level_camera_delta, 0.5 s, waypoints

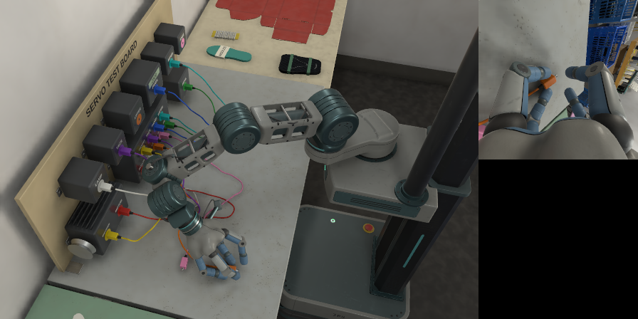R -7 1081 557, 59 75 -28, 18 -46 -87, 43, tips 0 -31 157, 31 0 158, 0 31 158, -31 0 157. Base. Camera 1932, 1 76 65, 100 -1 0

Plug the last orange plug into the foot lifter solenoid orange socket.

R498504502500500500460t500521492i470500487m500470487r529500488 B500500500
